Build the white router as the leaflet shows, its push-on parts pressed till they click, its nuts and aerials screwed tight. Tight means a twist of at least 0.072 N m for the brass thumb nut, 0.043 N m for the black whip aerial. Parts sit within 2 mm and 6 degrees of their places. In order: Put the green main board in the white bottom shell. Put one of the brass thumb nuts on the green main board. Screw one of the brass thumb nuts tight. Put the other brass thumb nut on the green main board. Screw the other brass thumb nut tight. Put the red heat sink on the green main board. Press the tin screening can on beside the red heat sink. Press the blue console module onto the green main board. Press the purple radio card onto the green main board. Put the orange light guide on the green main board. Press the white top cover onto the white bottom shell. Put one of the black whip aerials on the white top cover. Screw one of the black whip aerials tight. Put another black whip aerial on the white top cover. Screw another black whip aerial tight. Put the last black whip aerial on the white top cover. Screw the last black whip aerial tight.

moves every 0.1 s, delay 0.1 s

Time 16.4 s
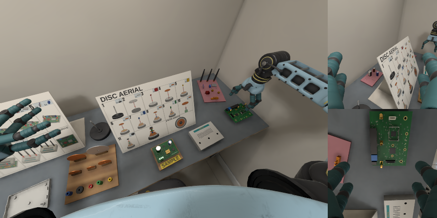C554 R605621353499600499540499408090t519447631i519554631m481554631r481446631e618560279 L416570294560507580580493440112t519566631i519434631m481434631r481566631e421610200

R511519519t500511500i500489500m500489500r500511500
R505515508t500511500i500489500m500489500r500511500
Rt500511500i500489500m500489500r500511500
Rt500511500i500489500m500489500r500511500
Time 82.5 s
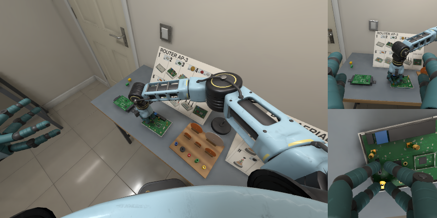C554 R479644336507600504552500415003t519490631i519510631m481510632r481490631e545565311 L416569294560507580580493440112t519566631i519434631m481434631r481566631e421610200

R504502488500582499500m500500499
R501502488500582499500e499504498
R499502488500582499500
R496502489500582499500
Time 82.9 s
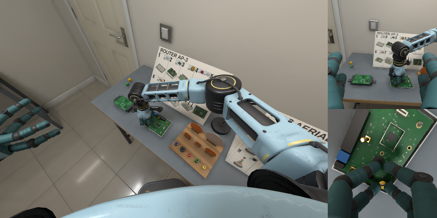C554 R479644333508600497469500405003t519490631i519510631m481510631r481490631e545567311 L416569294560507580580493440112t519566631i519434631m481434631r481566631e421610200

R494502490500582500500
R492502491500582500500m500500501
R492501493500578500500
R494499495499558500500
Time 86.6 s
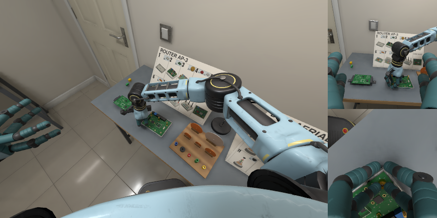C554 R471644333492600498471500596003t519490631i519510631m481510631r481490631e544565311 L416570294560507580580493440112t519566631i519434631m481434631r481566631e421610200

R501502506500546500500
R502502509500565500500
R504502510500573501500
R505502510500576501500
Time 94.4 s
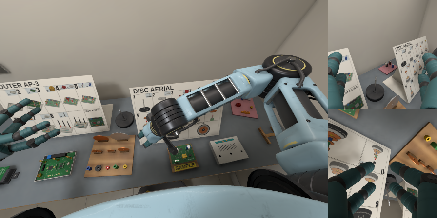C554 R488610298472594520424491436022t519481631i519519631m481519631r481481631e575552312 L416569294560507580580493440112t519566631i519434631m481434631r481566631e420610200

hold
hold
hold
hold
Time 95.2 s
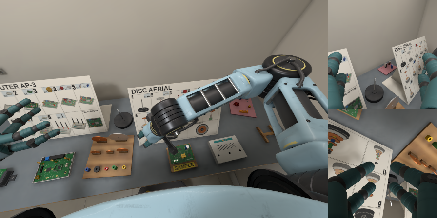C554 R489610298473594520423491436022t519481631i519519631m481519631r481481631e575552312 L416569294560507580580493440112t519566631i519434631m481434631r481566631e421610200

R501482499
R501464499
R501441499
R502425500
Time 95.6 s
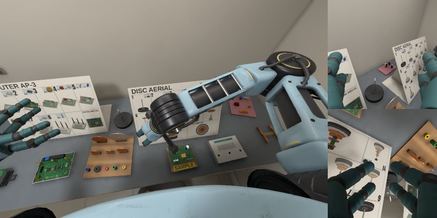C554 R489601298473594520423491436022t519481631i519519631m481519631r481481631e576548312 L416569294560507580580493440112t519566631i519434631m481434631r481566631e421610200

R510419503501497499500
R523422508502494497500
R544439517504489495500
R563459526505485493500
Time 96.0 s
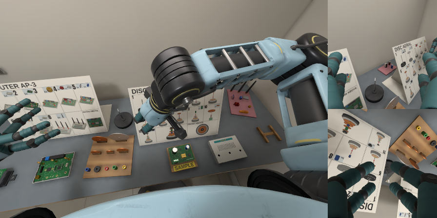C554 R494578300474594521426494433022t519481631i519519631m481519631r481481631e582538309 L416569294560507580580493440112t519566631i519434631m481434631r481566631e421610200

R577478532507482491500e570506464
R584490536507479489500e572510455
R586496536508477487500
R586499536508475486500
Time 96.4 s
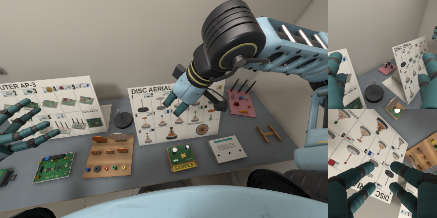C554 R518572311478595522442506419022t519481631i519519631m481519631r481481631e603541297 L416569294560507580580493440112t519566631i519434631m481434631r481566631e420610200

R586500536508474485500
R587500536508473484500
R587500537508471483500
R587500537508470482500
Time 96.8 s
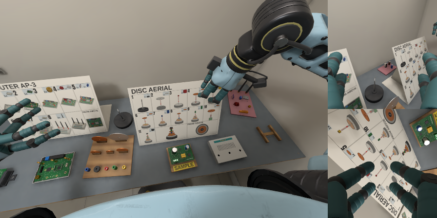C554 R544572322485596525470520407022t519481631i519519631m481519631r481481631e618546280 L416569294560507580580493440112t519566631i519434631m481434631r481566631e420610200

R587500537507469481500
R587500536506469481500
R587500536506469480500
R588500536505469480500
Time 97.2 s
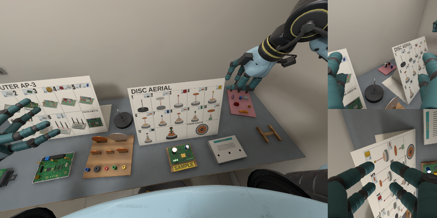C554 R570572334494596528506528404022t519481631i519519631m481519631r481481631e623548268 L416569294560507580580493440112t519566631i519434631m481434631r481566631e420610200

R587500536505469480500
R587501537504469480500
R587501537503470480500
R587501537502471480500
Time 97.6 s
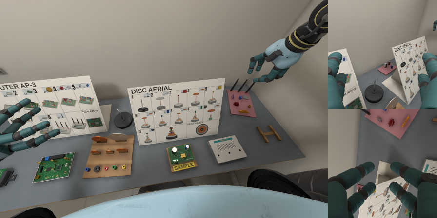C554 R597572346502595531542527414022t519481631i519519631m481519631r481481631e624548264 L416569294560507580580493440112t519566631i519434631m481434631r481566631e420610200

R587503536502472480500
R585509535501473481500
R579524532501475481500
R569542528501477482500
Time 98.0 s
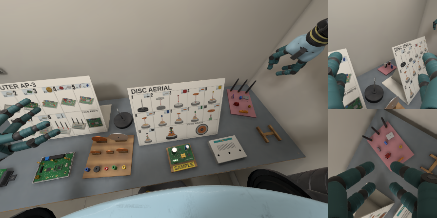C554 R623575357510594534570518431022t519481631i519519631m481519631r481481631e624549267 L416569294560507580580493440112t519566631i519434631m481434631r481566631e420610200

R552562521500479483500
R534577513500481485500
R518587506500484487500
R508591501500488490500
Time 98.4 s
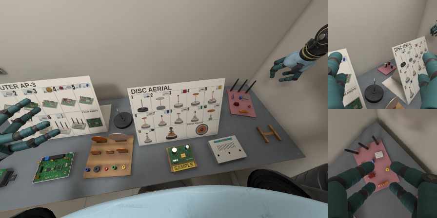C554 R636596363517592536585505447022t519481631i519519631m481519631r481481631e623551267 L416569294560507580580493440112t519566631i519434631m481434631r481566631e420609200

R503591498500492493500
R501587497e498511506
R500576497e496511509
R500563497e496508511
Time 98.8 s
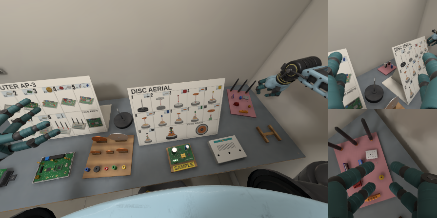C554 R637623363520591537588500453022t519481631i519519631m481519631r481481631e623555269 L416569294560507580580493440112t519566631i519434631m481434631r481566631e420610200

R499546497e495509509
R499530497e497506507
R500516497
hold
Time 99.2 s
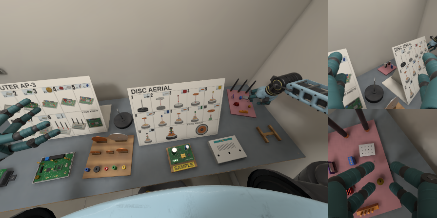C554 R637635363520591537588500453022t519481631i519519631m481519631r481481631e622557271 L416569294560507580580493440112t519566631i519434631m481434631r481566631e420610200

R499503499
R499501499
hold
hold
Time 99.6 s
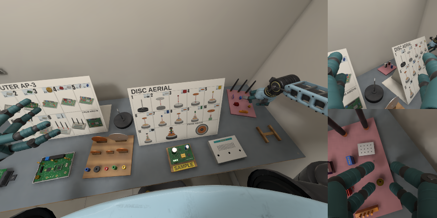C554 R637636363520591537588500453022t519481631i519519631m481519631r481481631e621558271 L416569294560507580580493440112t519566631i519434631m481434631r481566631e420610200

hold
hold
R499498499
R498498499
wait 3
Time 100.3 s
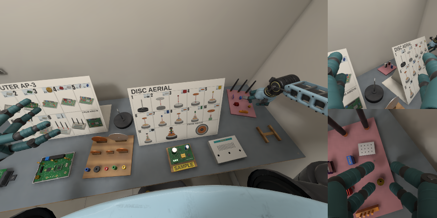C554 R637636363520591537588500453022t519481631i519519631m481519631r481481631e621558271 L416569294560507580580493440112t519566631i519434631m481434631r481566631e420610200

R498509500
R497519501
R497526502
R498525501501500500500
R499517500
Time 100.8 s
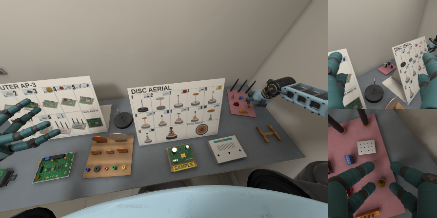C554 R636641364520591537588500453022t519481631i519519631m481519631r481481631e620560274 L416569294560507580580493440112t519566631i519434631m481434631r481566631e420610200

Rt500505500i500496500m500495500r500505500
hold
Rt500505500i500496500m500495500r500505500
R499500499t500501500i500498500m500498500r500501500
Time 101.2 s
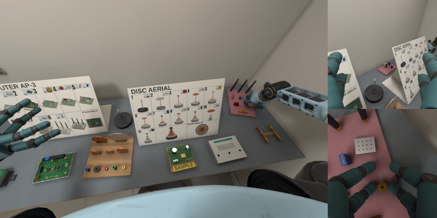C554 R636644364520590538588500453015t519485631i519516631m481516631r481485631e620561274 L416569294560507580580493440112t519566631i519434631m481434631r481566631e420610200

Rt500503499i500495499m500493498r500506498
Rt500505498i500493498m500490497r500509497
hold
Rt500504499i500495498m500491497
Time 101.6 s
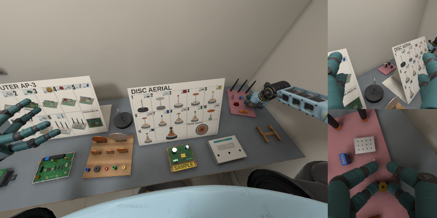C554 R636644364520591537588500453006t519489630i519511630m481515631r481487631e620561275 L416569294560507580580493440112t519566631i519434631m481434631r481566631e420610200

Rt500497502i500503502m500498500r500499501
R499497499t500496502
R499495499
R500491499m500497499
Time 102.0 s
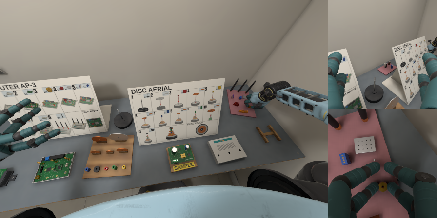C554 R636644364520591537588500453008t519488631i519512631m481515632r481486632e620560274 L416569294560507580580493440112t519566631i519434631m481434631r481566631e420610200

R500488499m500497499r500501499
Rm500497499
R499493499m500497499r500502499
hold
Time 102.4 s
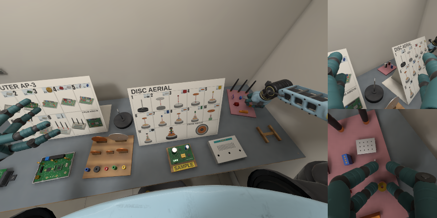C554 R636642363520591538588500453010t519487631i519513631m481514631r481485632e620560273 L416569294560507580580493440112t519566631i519434631m481434631r481566631e420610200

Rm500497499r500503499
hold
hold
R500481499m500497499r500504499
R500463499
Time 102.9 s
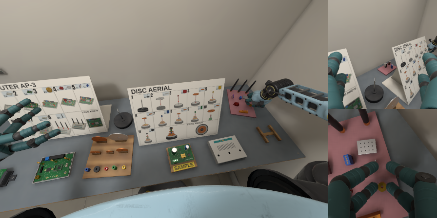C554 R636641363520591538588500453010t519487631i519513631m481514631r481485631e621559273 L416569294560507580580493440112t519566631i519434631m481434631r481566631e420610200

R500439499
R499423499m500496499r500504499
R499412499499498501500
R497408498498497501500r500505498
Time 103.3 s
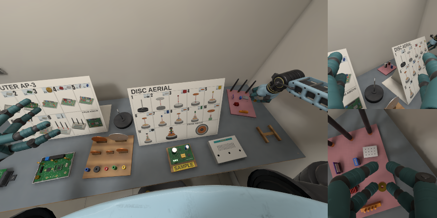C554 R636623364520590538588500453010t519487631i519513631m481514631r481486631e623554268 L416569294560507580580493440112t519566631i519434631m481434631r481566631e420610200

R491408495497494501500
R480412490497492501500
R462424482496490502500
R445440474496489502500
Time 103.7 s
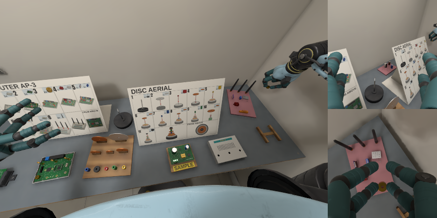C554 R633596362517591537591500458010t519487631i519513631m481514632r481486631e624551265 L416569294560507580580493440112t519566631i519434631m481434631r481566631e420610200

R430461467495487502500
R421478463495486502500m500495498
R417490461495485503500
R415496460495485503500r500505498
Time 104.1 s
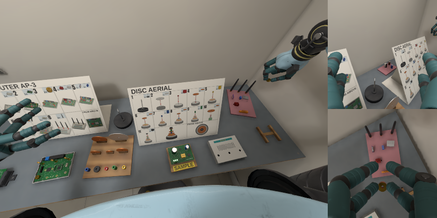C554 R612584353511593535596500471010t519487631i519513631m481514631r481486631e625549261 L416569294560507580580493440112t519566631i519434631m481434631r481566631e420610200

R414498459495484504500
R414499459495483504500
R414500459495482504500m500495498
R414500459495482505500
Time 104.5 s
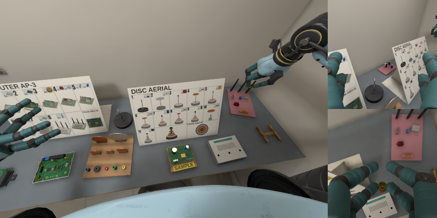C554 R586583342502594533599502487010t519487631i519513631m481514631r481486631e625549262 L416569294560507580580493440112t519566631i519434631m481434631r481566631e420610200

R413500459496482505500e491499527 Le499500500
R413499460496482505500r500506499e488497534
R414499460497482505500
R414499459497483505500m500494498
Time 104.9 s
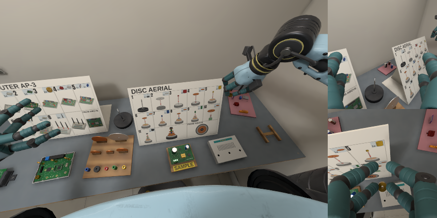C554 R559582330493595529600506505010t519487631i519513631m481514631r481486631e622549272 L416569294560507580580493440112t519566631i519434631m481434631r481566631e420609200

R414500459498483505500r500506498
R414500459498484505500
R414500459499484505500e452493560
R414500459499485505500e442491560
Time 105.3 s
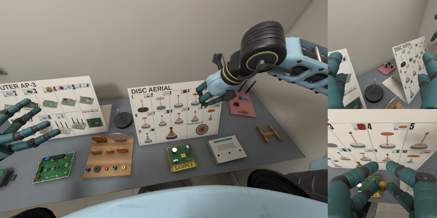C554 R533582318484595525597510522010t519487631i519513631m481514631r481487632e612547289 L416569294560507580580493440112t519566631i519434631m481434631r481566631e420609200

R414500458499486505500r500506497e434489557
R414501458499487505500
R416508459500489504500
R422518461500490504500
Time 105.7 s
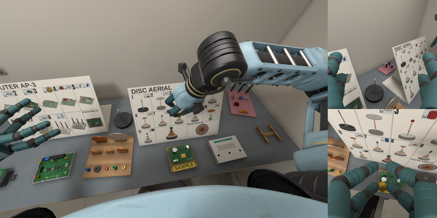C554 R506582307477595522592514536010t519487631i519513631m481514631r481487631e590544306 L416569294560507580580493440112t519566631i519434631m481434631r481566631e421609200

R443540471
R467558481500495503500
R487564490m500493498
R497559495
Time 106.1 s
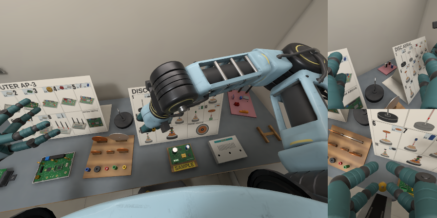C554 R489594299474594521589515542010t519487631i519513631m481514631r481487631e576549312 L416569294560507580580493440112t519566631i519434631m481434631r481566631e421609200

R501545496
R501532497r500507498
R500519497
hold
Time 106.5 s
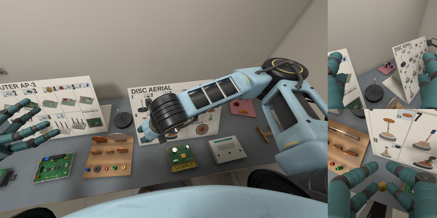C554 R488608298473594521589516543010t519487631i519513631m481513631r481487631e576555312 L416569294560507580580493440112t519566631i519434631m481434631r481566631e421609200

hold
hold
hold
hold
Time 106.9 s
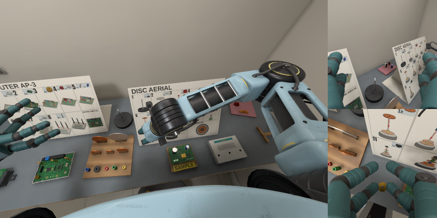C554 R488610298472594521589517543010t519487631i519513631m481513631r481487631e576556312 L416569294560507580580493440112t519566631i519434631m481434631r481566631e421609200

Rm500493497
R502500500
hold
hold
Rr500508497
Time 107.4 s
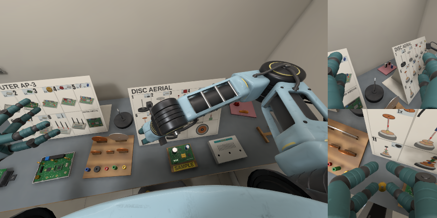C554 R489610298472594521589517543010t519487631i519513631m481513631r481486631e576556312 L416569294560507580580493440112t519566631i519434631m481434631r481566631e421609200

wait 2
B499502503
B498508513
B496516528
B493525543
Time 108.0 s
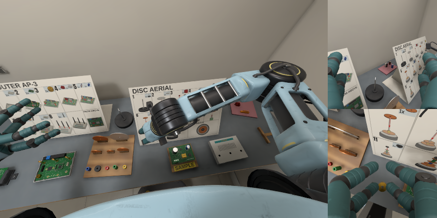C554 R488610298472594520589517543010t519487631i519513631m481513631r481487631e572556312 L416569293560508580580493440112t519566631i519434631m481434631r481566631e419609198

B490532556
B488538565
B487542572
B486544576
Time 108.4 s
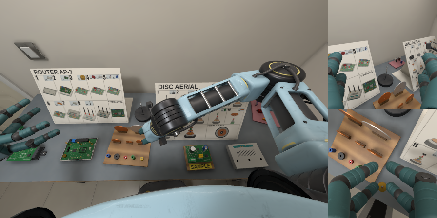C554 R489610298472594520589517543010t519487631i519513631m481513631r481487631e571556312 L416569293560507580580493440112t519566631i519434631m481434631r481566631e419609196

B485543577
B486542574
B488539567
Rm500493498 B490533558
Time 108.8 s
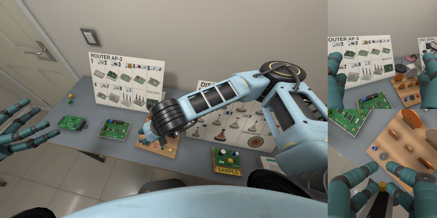C554 R489610298473594521589516543010t519487631i519513631m481513631r481487631e573556313 L416569293560507580580493440112t519566631i519434631m481434631r481566631e420609197

Rr500509496 B491526546
B494519533
B497510517
Rr500508497
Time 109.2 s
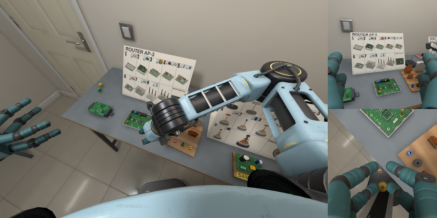C554 R489610298473594521589516543010t519487631i519513631m481514632r481487631e577556312 L417569294560507580580493440112t519566631i519434631m481434631r481566631e422609200

Rm500492497
hold
Rm500491497
hold
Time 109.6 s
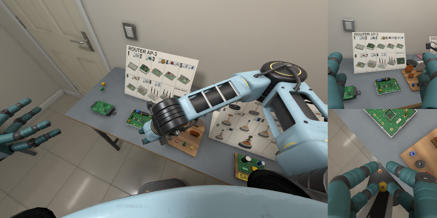C554 R489610298472594520589517543010t519487631i519513631m481514632r481488631e575556311 L416569294560507580580493440112t519566631i519434631m481434631r481566631e420609199

hold
Rr500507498
Rm500491496
hold
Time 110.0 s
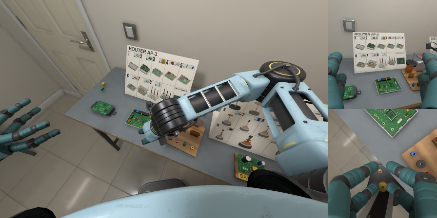C554 R489610298472594521589517543010t519487631i519513631m481514632r481487631e576556312 L416569294560507580580493440112t519566631i519434631m481434631r481566631e421609200

Rm500491496
hold
hold
Rm500492497
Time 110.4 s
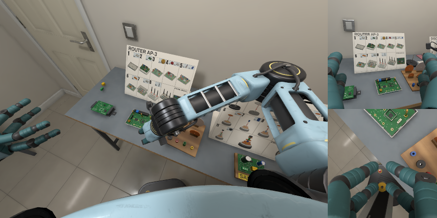C554 R489610298472594521589517543010t519487631i519513631m481513631r481486631e576556312 L416569294560507580580493440112t519566631i519434631m481434631r481566631e421609200

hold
R497502507501499500500
R491506520502498499500
R482513538505494499500r500509496
R475521556508491498500
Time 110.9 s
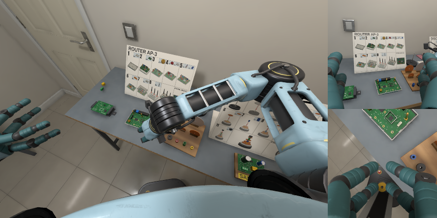C554 R486612303473594522588515545010t519487631i519513631m481513631r481486631e575556312 L416569294560507580580493440112t519566631i519434631m481434631r481566631e421609200

R471532564511488497500
R471544565513486496500
R476554553513487496500m500493498
R484559538511489497500
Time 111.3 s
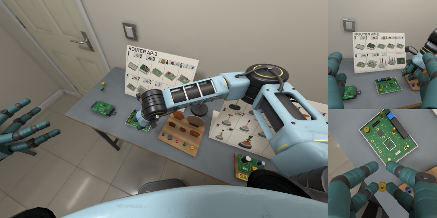C554 R477623322474592528582506558010t519487631i519513631m481513631r481487631e567560313 L416569293560507580580493440112t519566631i519434631m481434631r481566631e421609200

R492554522508492498500r500509497
R497544510r500509497
R500530503m500492497
R501517500
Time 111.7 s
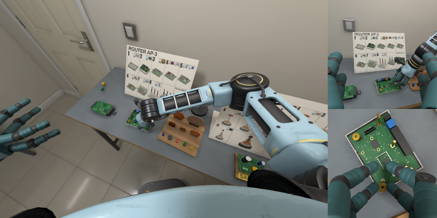C554 R475638328474591532577500563010t519487631i519513631m481514631r481487631e563567312 L416569293560507580580493440112t519566631i519434631m481434631r481566631e421609200

hold
hold
Rm500491497
hold
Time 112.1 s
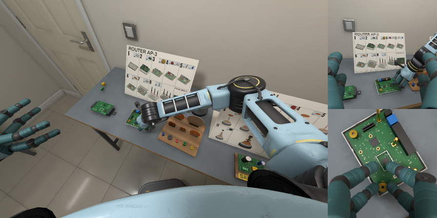C554 R475640328473591532577500563010t519487631i519513631m481513631r481487631e563568312 L416569293560507580580493440112t519566631i519434631m481434631r481566631e421609200

hold
R501501500
R501502500
R500504500
R500504500m500491496
R501505500
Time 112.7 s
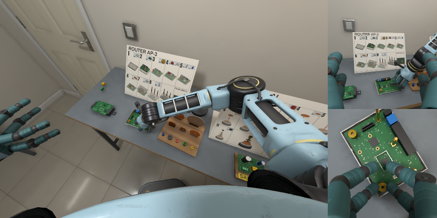C554 R475641329473591532577500563010t519487631i519513631m481513631r481487631e563568312 L416569293560507580580493440112t519566631i519434631m481434631r481566631e421609200

R501505499
R501505499
R501505499r500509497
hold
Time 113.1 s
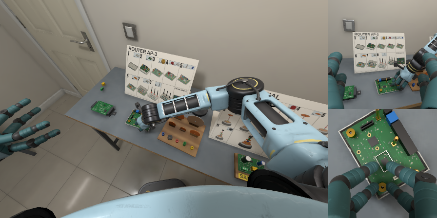C554 R475643329473591533577500563010t519487631i519513631m481513631r481487631e562569312 L416569293560507580580493440112t519566631i519434631m481434631r481566631e421609200

R501502499t500499500i500501500m500492497r500508497
Rt500495500i500505500m500497498r500503498
Rm500498498r500502498
Rm500499498r500501498
